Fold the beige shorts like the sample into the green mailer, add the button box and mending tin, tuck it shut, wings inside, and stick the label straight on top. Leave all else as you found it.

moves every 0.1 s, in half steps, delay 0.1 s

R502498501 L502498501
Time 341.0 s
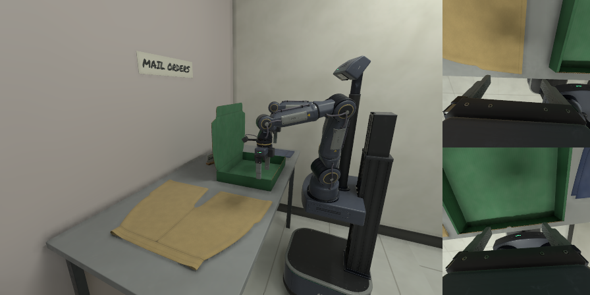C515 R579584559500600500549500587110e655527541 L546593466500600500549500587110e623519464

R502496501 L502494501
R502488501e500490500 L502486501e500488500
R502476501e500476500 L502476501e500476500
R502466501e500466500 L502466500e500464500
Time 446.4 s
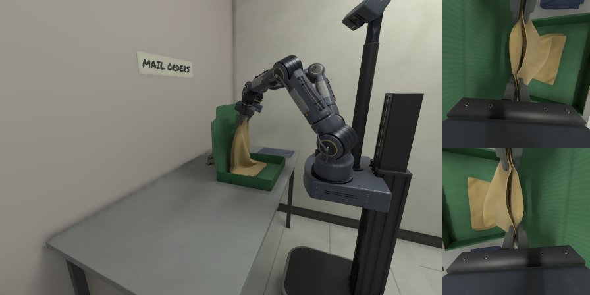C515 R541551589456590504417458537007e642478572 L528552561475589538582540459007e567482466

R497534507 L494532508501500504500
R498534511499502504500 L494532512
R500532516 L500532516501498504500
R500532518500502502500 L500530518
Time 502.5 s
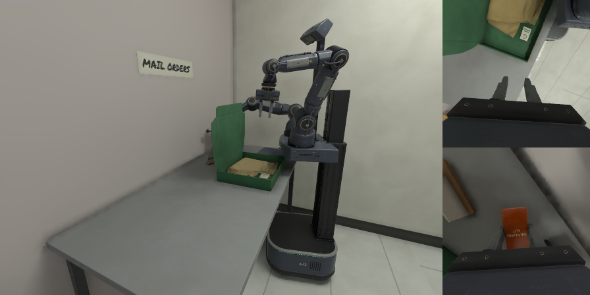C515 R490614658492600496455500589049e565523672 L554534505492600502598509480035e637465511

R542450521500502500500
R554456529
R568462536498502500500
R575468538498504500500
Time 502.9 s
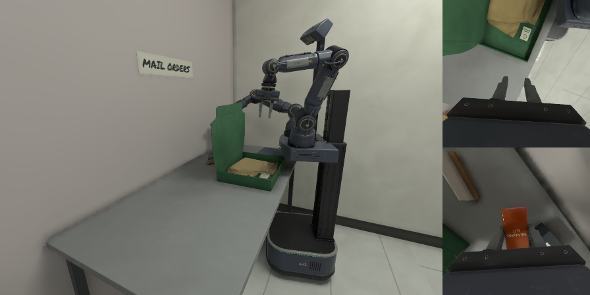C515 R501604663491600496456500590049e574509679 L554534505492600502598509480035e637465511

R581472541
R580480537500504498500e558454538
R579488531500504498500e555462532
R581492528500506500500e553462525
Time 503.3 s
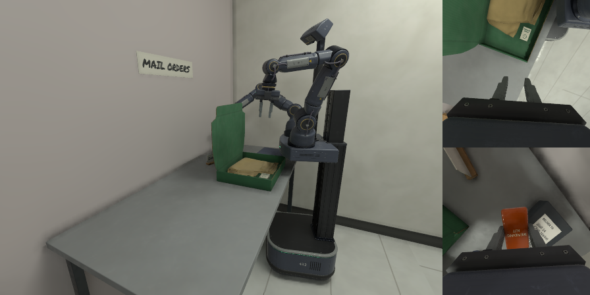C515 R518600671491600496459500591049e587498687 L554534505492600502598509480035e637465511

R583494528500508500500
R586494527500508498500
R588496525500508498500
R589496520500508500500
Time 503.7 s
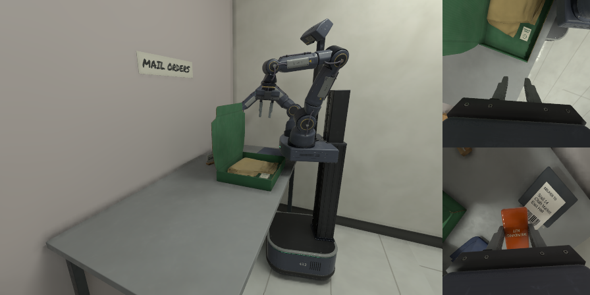C515 R536599677491600497464500593049e599489691 L554534505492600502598509480035e637465511

R587496513500508500500
R581498502500508500500
R573498489500508498500
R569498478500508498500
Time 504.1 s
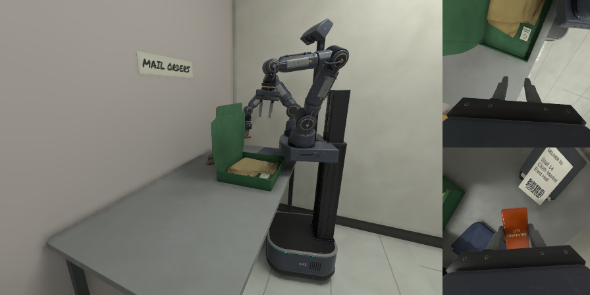C515 R552599678491600497470500595049e608483690 L554534505492600502598509480035e636465511

R561500463500510500500
R556502448500510500500
R552502434500510500500
R549504427500512500500
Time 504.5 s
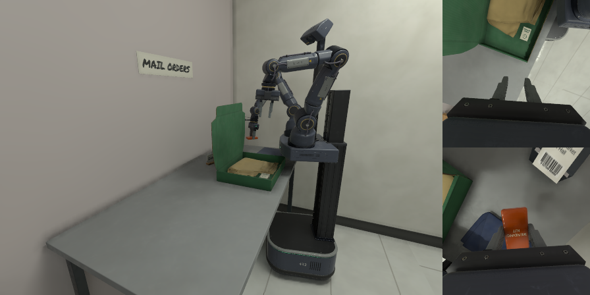C515 R566599667491600498478500598049e612476683 L554534505491600502598509480035e636465511

R541506423500512500500e481486463
R537506420500512498500
R527506424500512498500
R520508426500512500500
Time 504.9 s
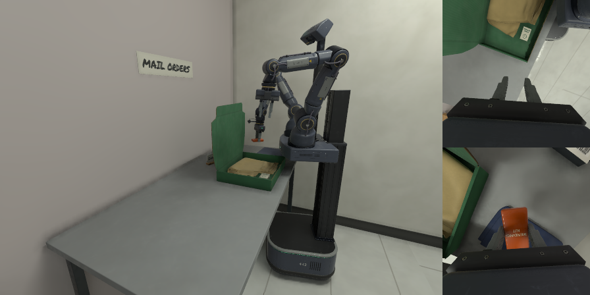C515 R573600652491600499486500599049e609473677 L554534505491600502598509480035e636465511

R511508425498510500500
R505506423498510500500
R498506420500510500500
R492508420500510500500
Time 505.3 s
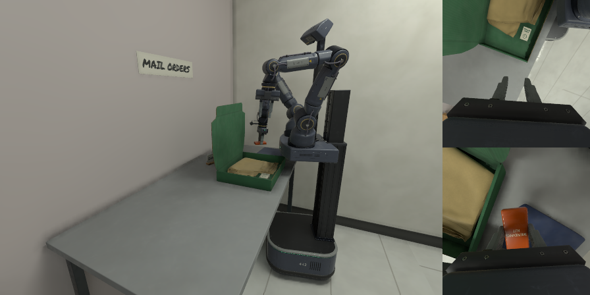C515 R575602635491600500494500600049e600472664 L554534505491600502598509480035e636465511

R489506437498508500500
R492504457498504500500
R495500479
hold
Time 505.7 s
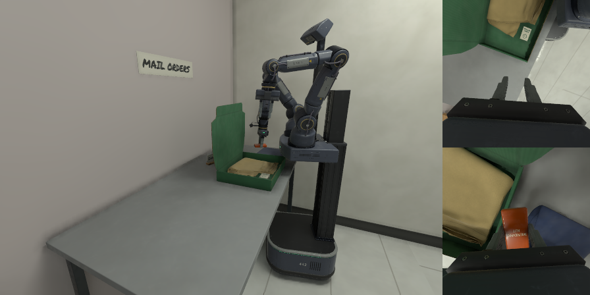C515 R572604622491600500498500600049e593474652 L554534505491600502598509480035e636465511

hold
R502500501
hold
hold
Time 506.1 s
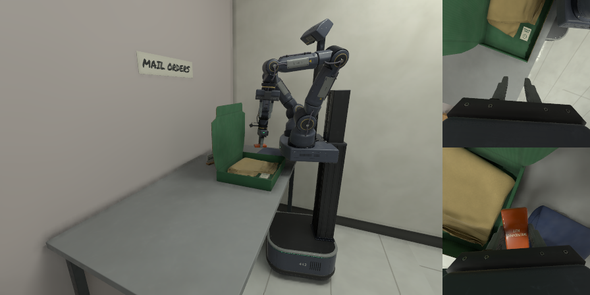C515 R572604622491600500498500600049e592474652 L554534505491600502598509480035e636465511

B497505497
B493515492
B488526487
B483535483
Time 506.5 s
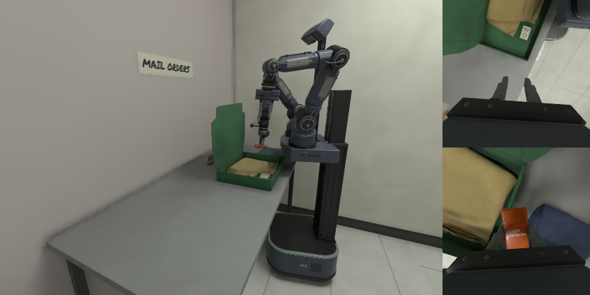C515 R575604618491600499501501600049e595474646 L554533501492600502597509478035e637465505

B480542479
B477549475
B475554472
R502500500500502500500 B473559470
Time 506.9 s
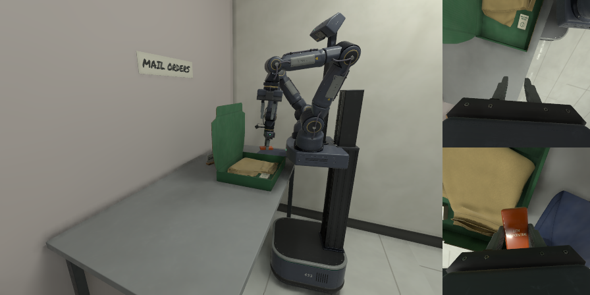C515 R582604600491600500508500600049e605474627 L552533485492600503595509471035e635465483

R501498498 B472559470
B472559470
B475554472
B476551474
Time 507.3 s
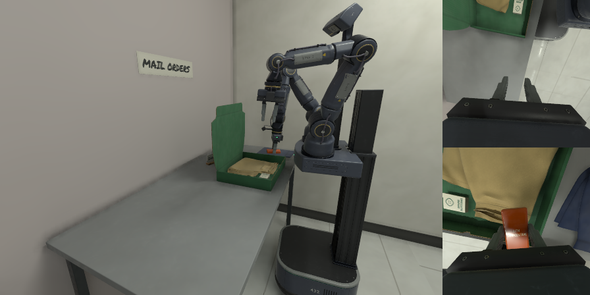C515 R589603578491600501518500598049e614474604 L549534466492600504592509462035e632465457

B479544478
B484535482
B488526486
B492516492
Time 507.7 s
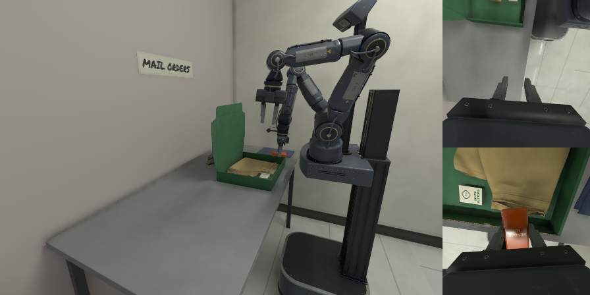C515 R593603564491600502523500597049e619474588 L546534454492600504590509457035e628465441

hold
hold
hold
hold
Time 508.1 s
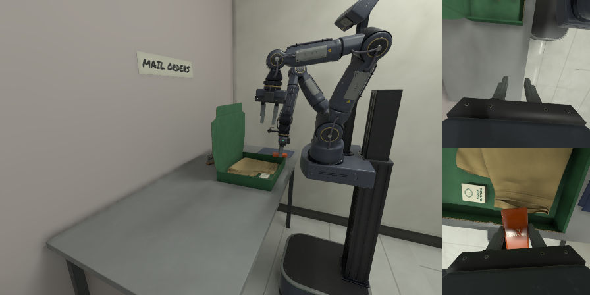C515 R593604563491600502524500597049e620474586 L546533454492600504590509456035e628465439

hold
hold
hold
R500498500
R484498491500502500500
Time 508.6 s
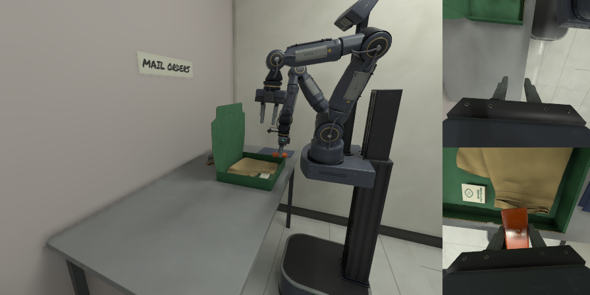C515 R593604563491600502524500597049e619474586 L546534453492600504590509456035e628465439

R465500483500504500500
R447500475500506500500
R433500468500506500500
R428500465500506500500
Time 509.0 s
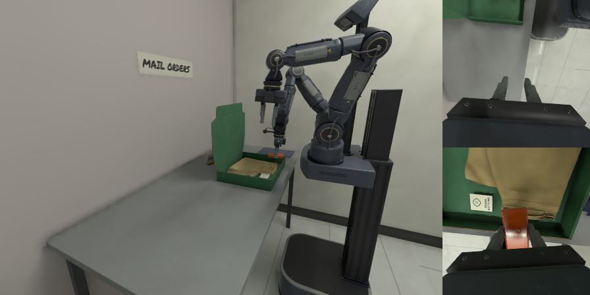C515 R583604558492600502527500596049e616476586 L546534453492600504590509456035e628465439

R424500466500506502500
R425502470500508502500
R429502469498508500500
R427502470498506500500
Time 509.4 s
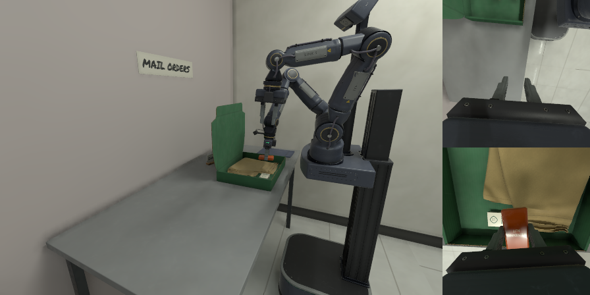C515 R565604550492600503533500594049e605484582 L546534453492600504590509456035e628465439

R428502472500506502500
R425504470500508502500
R423504471500508502500e461544480
R419510470500506502500
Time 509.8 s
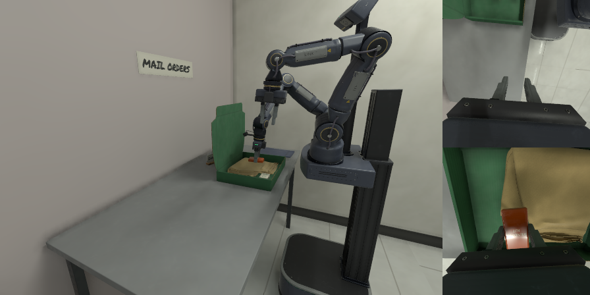C515 R548605544492600503538500593049e596493578 L546534453492600504590509456035e628465439

R415514471500506502500
R417520470500506500500
R424524475498506500500
R441528483499506502500
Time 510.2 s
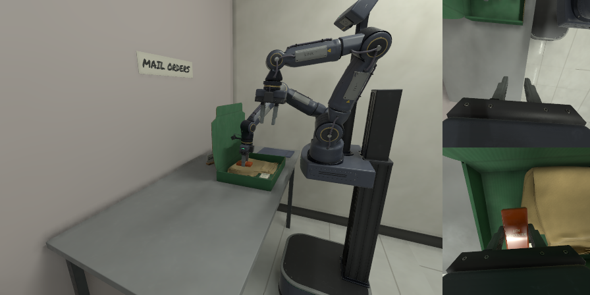C515 R530610537493600504542500591049e587506571 L546534453492600504590509456035e628465439

R454536488500506502500
R470552495
R481566498
R490560500
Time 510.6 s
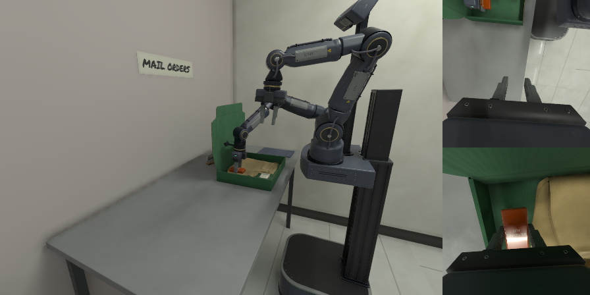C515 R522620536493600504545499590049e583516567 L546534453492600504590509456035e628465439

R496546501
R500524502
R502506501
hold
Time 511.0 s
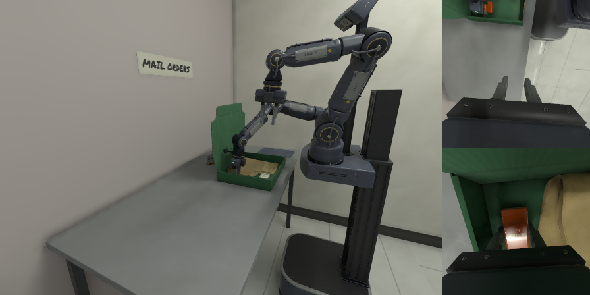C515 R521628536492600504544500590049e581524565 L546534453492600504590509456035e628465439

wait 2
R502502501
R502506501
R502508501
R502508500
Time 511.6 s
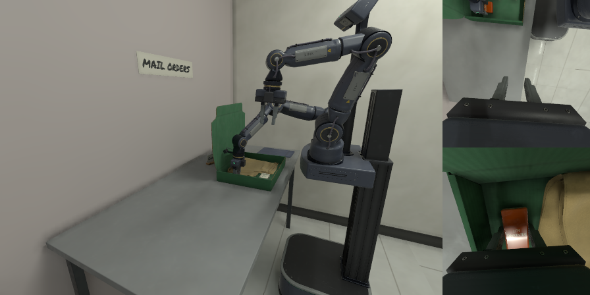C515 R521629536492600504544500590049e581525565 L546534453492600504590509456035e628465439

R502508500
R502506500
R502498501
hold
